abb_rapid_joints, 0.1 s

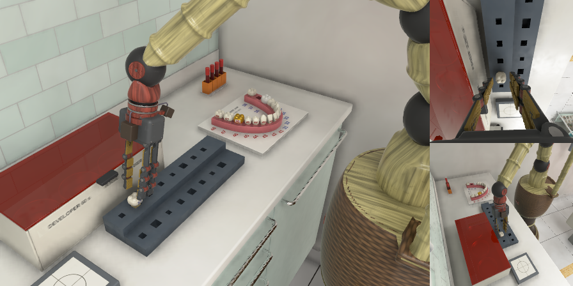R joints -28 18 30 84 19 42 -75, 563 355 103, 0 25 -97, -100 1 0, 42. Torso joints 260. Camera 30 828 710, 45 -68 -58, -83 -56 0
MoveAbsJ [-28.3,18.3,29.6,84.4,18.7,41.8,-74.6], vmax, fine, tool0;
g_MoveTo 41.8;
Set_torso [260.1];

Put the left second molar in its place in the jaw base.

MoveAbsJ [-28.5,19.4,30.0,83.9,19.1,40.9,-74.8], vmax, fine, tool0;
